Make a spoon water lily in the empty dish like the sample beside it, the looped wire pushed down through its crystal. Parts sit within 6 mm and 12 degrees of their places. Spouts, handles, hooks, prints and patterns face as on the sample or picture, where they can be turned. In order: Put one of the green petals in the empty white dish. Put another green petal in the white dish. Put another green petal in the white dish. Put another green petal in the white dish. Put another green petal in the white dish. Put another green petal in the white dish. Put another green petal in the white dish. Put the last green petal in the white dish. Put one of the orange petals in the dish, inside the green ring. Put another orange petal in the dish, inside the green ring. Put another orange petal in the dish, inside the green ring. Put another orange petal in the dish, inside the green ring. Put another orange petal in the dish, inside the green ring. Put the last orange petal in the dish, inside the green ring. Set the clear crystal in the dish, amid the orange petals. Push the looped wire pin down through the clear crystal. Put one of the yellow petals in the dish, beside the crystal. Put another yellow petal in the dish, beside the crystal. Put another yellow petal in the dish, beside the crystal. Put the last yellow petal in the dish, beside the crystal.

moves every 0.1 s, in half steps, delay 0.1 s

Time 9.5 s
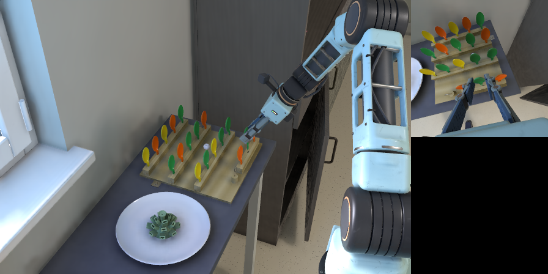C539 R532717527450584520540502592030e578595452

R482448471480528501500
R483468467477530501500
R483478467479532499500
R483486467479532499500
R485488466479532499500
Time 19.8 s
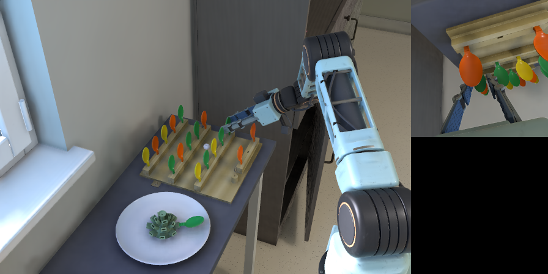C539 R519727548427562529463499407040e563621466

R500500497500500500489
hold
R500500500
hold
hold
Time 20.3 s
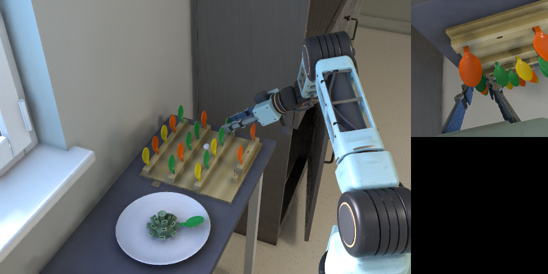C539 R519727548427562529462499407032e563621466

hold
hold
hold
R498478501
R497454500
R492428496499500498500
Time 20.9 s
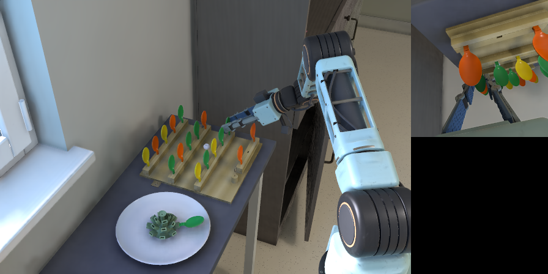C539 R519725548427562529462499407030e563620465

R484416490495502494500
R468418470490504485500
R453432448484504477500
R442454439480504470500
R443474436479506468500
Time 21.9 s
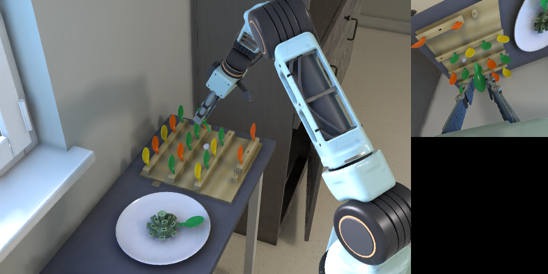C539 R497701523461591514452493413030e531592438

R430502418482510471500
R428502414483512473500
R428502414485512476500
R429502416488510479500
R429502416488510479500
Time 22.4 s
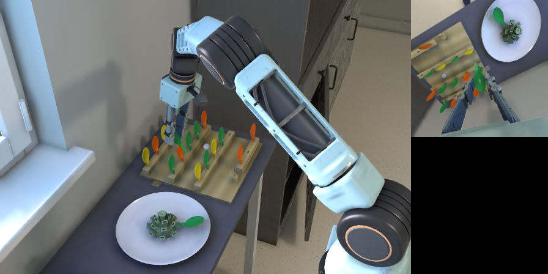C539 R478701500488599502442495419030e512597422

R430510418489512480500
R431520419489512483500
R442544432489510483500
R453568445490506485500
R466590461490504488500
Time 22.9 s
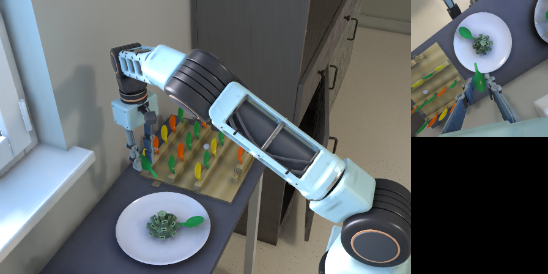C539 R460706479506600493433499426030e499607413

R481592477492504494500
R492580491495502497500
R497560497496500498500
R500534500
R501514502
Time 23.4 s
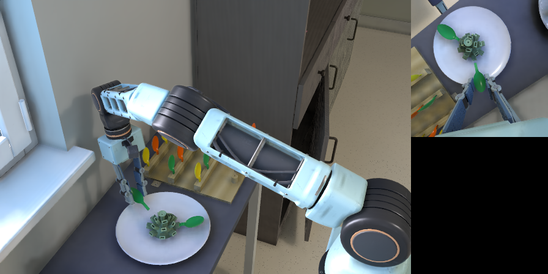C539 R455728472514598486432499427030e493625417

R500504500
hold
hold
hold
hold
R505502496
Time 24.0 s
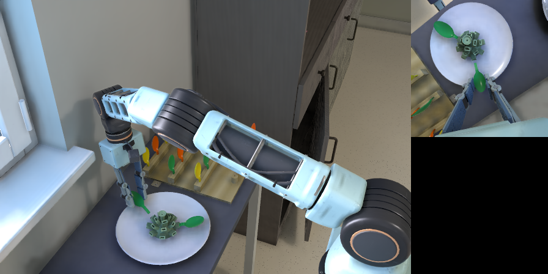C539 R455730472514598486431499427030e493626418

R511504494501502502500
R509504492
R506504495
R505504493
R505504493
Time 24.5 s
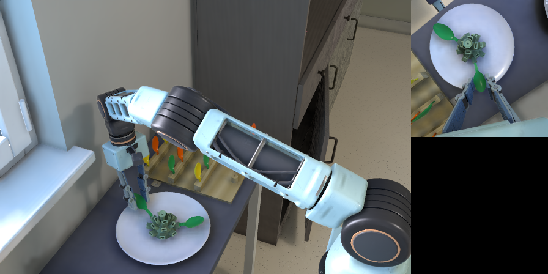C539 R457731471513598486431499428030e493624416

R506504492
R511506491
R511506491
R509504492
R505502496
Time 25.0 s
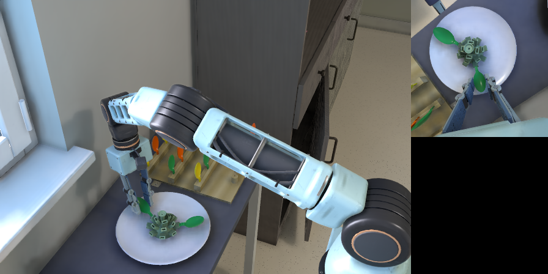C539 R459732469513598486431499428030e493622414

hold
R502502499
hold
R502502499499500498511
hold
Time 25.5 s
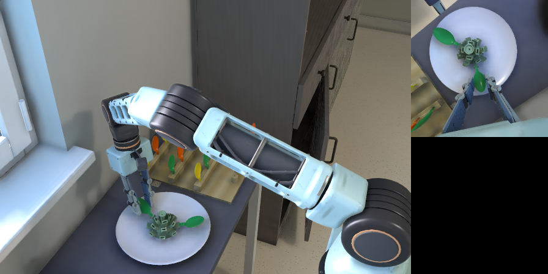C539 R460732468513598486431499428030e493621413

hold
hold
hold
hold
R500480500501500502500
R500458500503500503500
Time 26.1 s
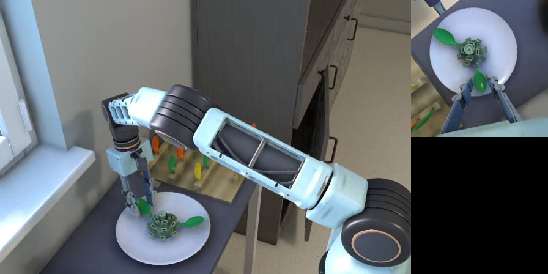C539 R460733468514598486431499428041e493622414

R504434505505498503500
R512420511507498505500
R528420528507496512500
R546432547507492515500e534436498
R561452562509490514500e537446511
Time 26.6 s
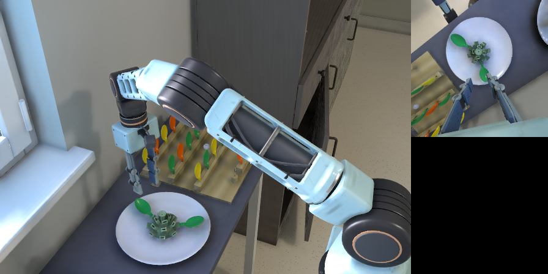C539 R464713473506599492433498426041e498607410

R567472569510490515500e541456526
R573486574510488515500e545464536
R573494574509488514500
R572500573510488515500
R573500574511488517500
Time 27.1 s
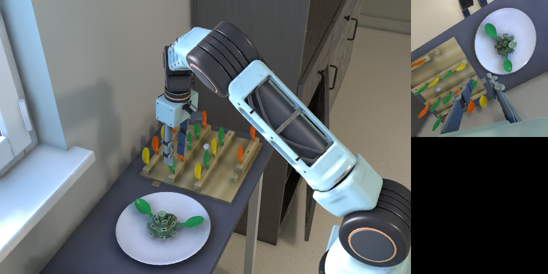C539 R483708492492600500442495419041e509595417

R575500573511488517500
R575498573512488518500
R572500573512488518500
R573500574514490517500
R573502574514490520500
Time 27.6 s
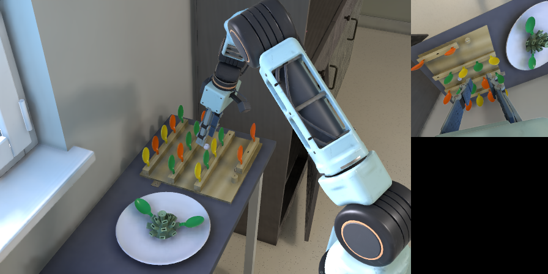C539 R503708512474596509452495412041e526591432

R569506572516488523500
R559518566517490525500
R543528553517492527500
R526538538517494530500
R510542525516498529500
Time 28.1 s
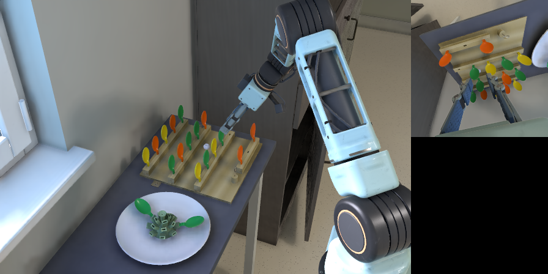C539 R519712530451585519461498408041e546595448

R499538514512500524500
R495530507508500516500
R496518501505500509500
R496508498501500504500
R497502500
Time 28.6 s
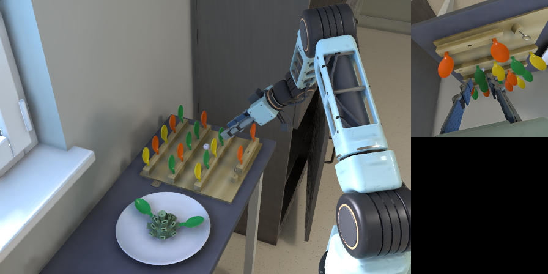C539 R518720533438574525462499408041e559602456

hold
hold
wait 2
R494508502
R488516504
R484520505
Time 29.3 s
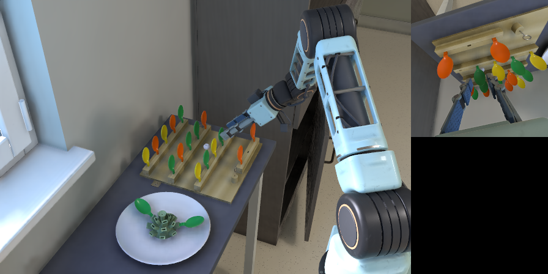C539 R518721533438574525462499408041e559603457

R482520507
R485518507501500502500
R487516506
hold
hold
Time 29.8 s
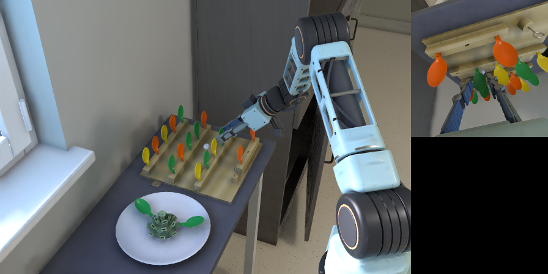C539 R514726535437573525462499408041e557608459

R500500500500500500489
hold
hold
hold
hold
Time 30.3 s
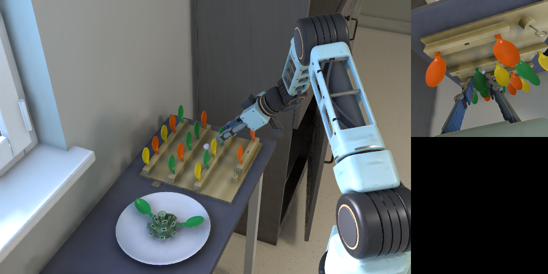C539 R514726535437573525462499408032e557608460

R500500500500500500497
hold
hold
hold
hold
hold
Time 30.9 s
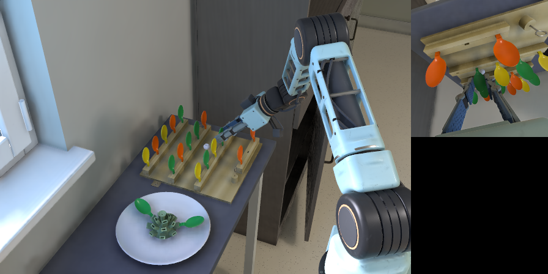C539 R514726535437573525462499408029e557608460

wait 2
R499480498
R497456500
R495430494503496495500
R494418487506490492500
R491424474510482487500
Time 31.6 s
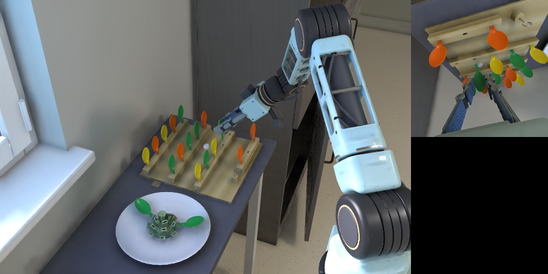C539 R513715534438574525464502407029e556602456

R490446462513476481500
R489464458516472479500
R490476456518472480500
R491484458515472480500
R490488456513472481500
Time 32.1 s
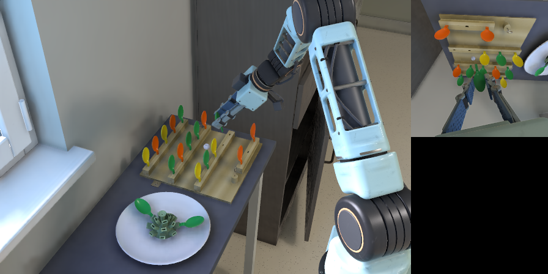C539 R510703523446581523488520403029e552587443

R491492458513470481500
R491496458512470480500
R490498456512470480500
R490498456512470480500
R492498455510470481500
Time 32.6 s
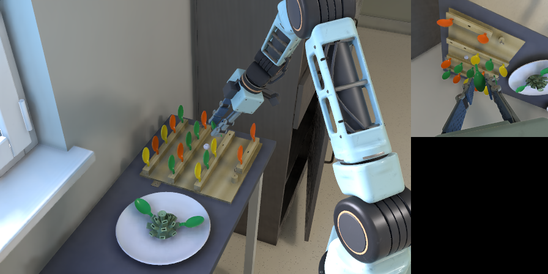C539 R508701511455587520520532407029e548580435

R492500455509468482500
R492500455510468484500
R492502455510468484500
R492500455510468484500
R490502456509468485500
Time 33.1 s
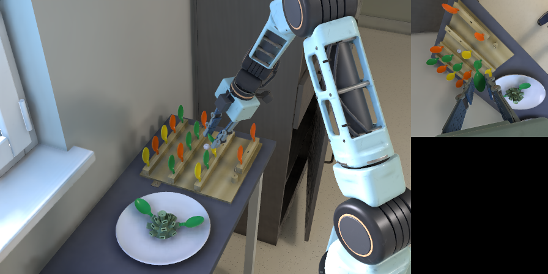C539 R506701499464592517552535422029e546576426

R492500455509466485500
R492500455509466485500
R490500456507466487500
R491502454507466487500
R492500455508466488500
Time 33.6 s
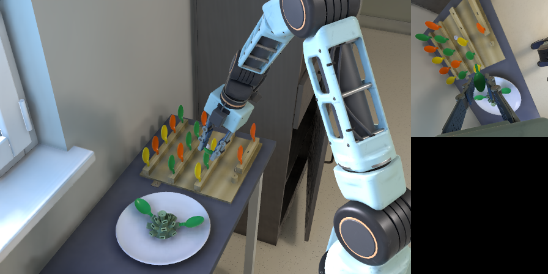C539 R503701486472595515578532447029e544572419

R491500454508466488500
R491500454507466489500
R491500454507466489500
R492500455507464489500
R491500454507464489500
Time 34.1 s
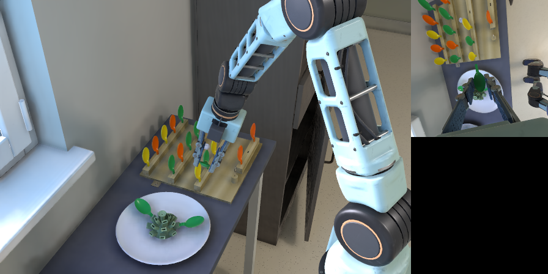C539 R501701474477596514594526478029e544569412

R491500454506464492500
R491500454506464492500
R491500454506464492500
R491500454506466492500
R491502454506466492500
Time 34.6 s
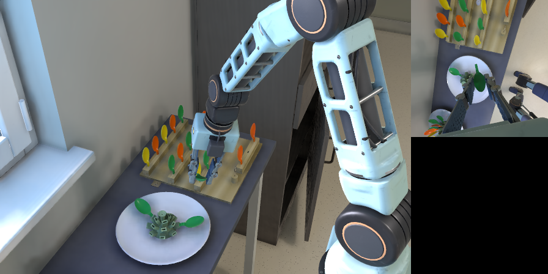C539 R499701461480597513597518513029e545566405

R491502454509464492500
R491504454508464494500
R491508454508464494500
R491516454508464494500
R491526454508464494500
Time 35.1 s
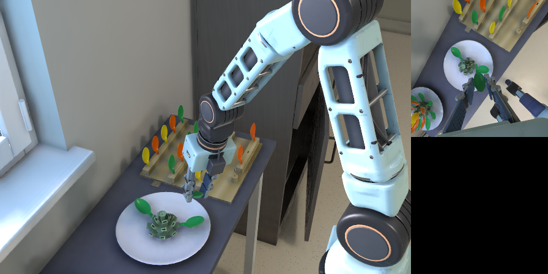C539 R496703448482597515588509547029e546564400

R491542454512464496500
R490560456513466497500
R492578465513474500500
R494588477511482504500
R498576488507492505500
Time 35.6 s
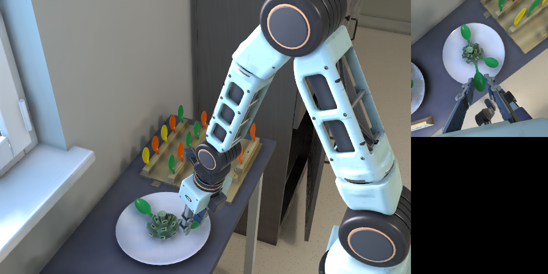C539 R494719437479596520570500571029e535569401

R499558496504498505500
R500534500503500503500
R500516500
hold
hold
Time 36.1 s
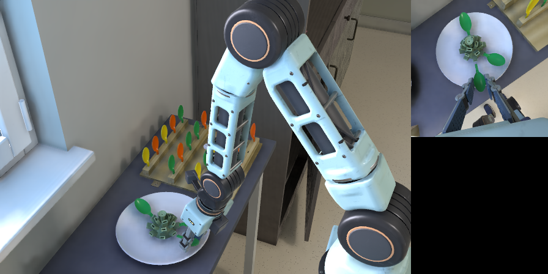C539 R494730436476594522568500573029e524578408

hold
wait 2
R497502505500498500500
R493504511
R492504509
R492504506
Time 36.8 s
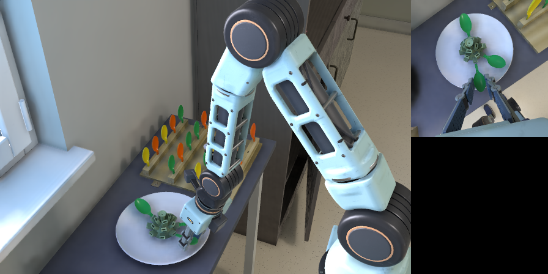C539 R493730437476594522568500573029e524578409

R494504505
R495504507
R494504508
R489506509
R489506509
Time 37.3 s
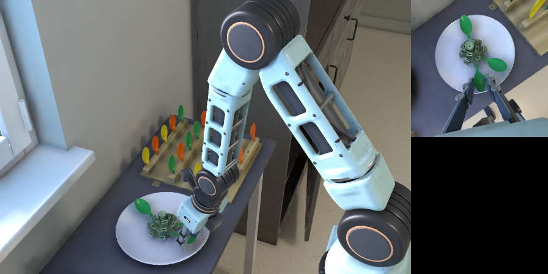C539 R491732439476594522568500573029e523579410

R492506509
hold
hold
hold
R497500503501500502511
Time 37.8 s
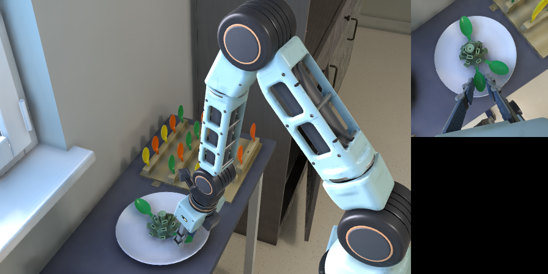C539 R489733440476594522568500573029e521581411

hold
R498500501
hold
hold
hold
R500480500499500498500
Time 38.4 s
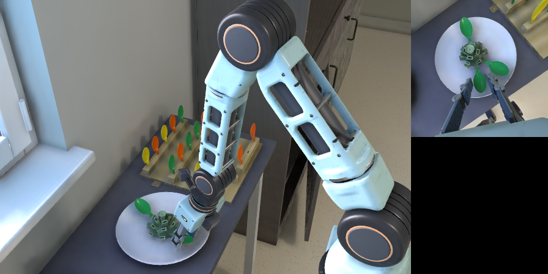C539 R489733441475594523568500573040e521581411

R500458500496500495500
R503436503494498492500
R504420512492498491500
R512418534494496492500
R521428558493490495500
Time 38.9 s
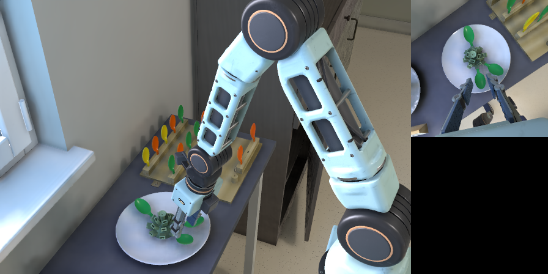C539 R489722441479596519567500574040e532572405

R528452578495486497500
R530474594497486500500
R531490598501486502500
R534498602503484503500e535516562
R534500599504484507500e541520562
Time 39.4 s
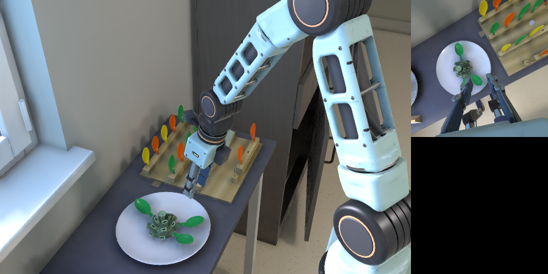C539 R497707463480597513558501581040e548569416

R534502599506484511500e552524564
R534500599507484512500e560526564
R530502597509486514500e567532564
R527512594511486517500
R524524586513488523500
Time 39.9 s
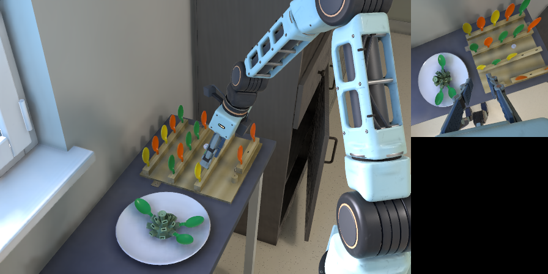C539 R505708490468594514545502589040e562576434

R512538562514492527500
R502546540516496529500
R495542519513498525500
R494532508510500518500
R493518501506500511500
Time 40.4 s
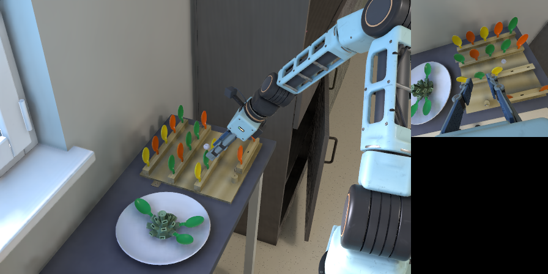C539 R508717506447582521538501592040e589595451

R496510498
hold
hold
hold
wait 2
R493508501500500503500
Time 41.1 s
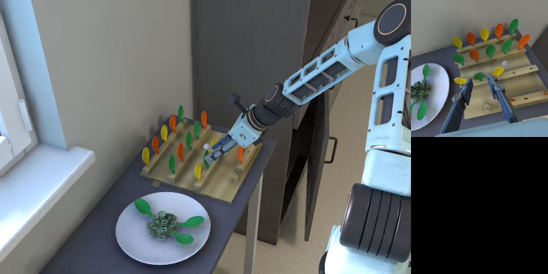C539 R507720506443579523538500593040e594600453

R485516504
R485522507
R484522505
R487518506
R488516504
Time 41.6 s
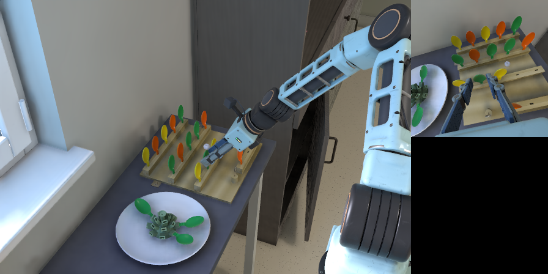C539 R504724507442578523538501593040e593605456

R493508504
hold
hold
R500500500500500500489
hold
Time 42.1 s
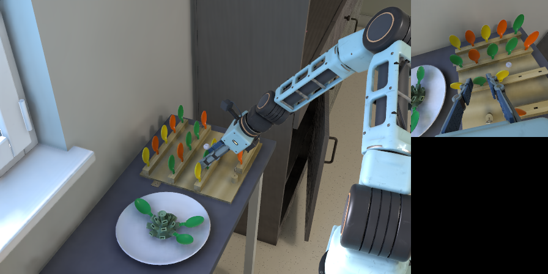C539 R502726508442578523538501592040e592606458

hold
hold
hold
hold
hold
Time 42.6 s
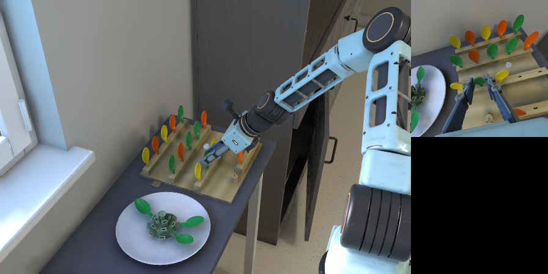C539 R502726508442578523538501592030e592607458

hold
R499480498
R497456500
R494428499497502497500
R490414498493506495500
R481422490484512490500
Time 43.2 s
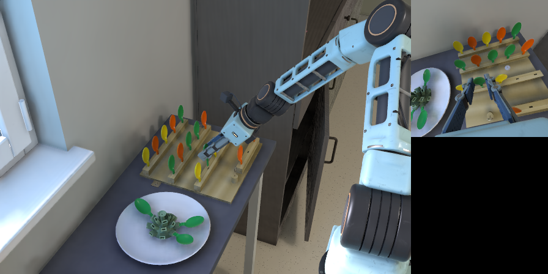C539 R502717508443579523539501592030e590599453

R476440483476518486500
R472458482475520485500
R474474480475520485500
R475484479475522482500
R477492478476524481500
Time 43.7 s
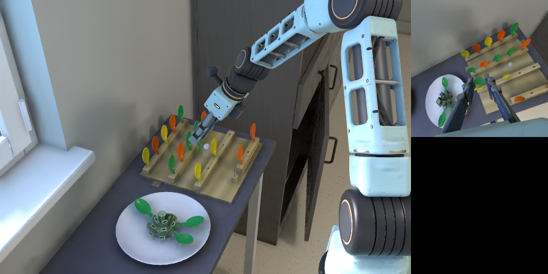C539 R496702503456589514553513584030e566582441

R477498478476524481500
R478500479476524481500
R477502478479524481500
R476502473480526482500
R476500473482526484500
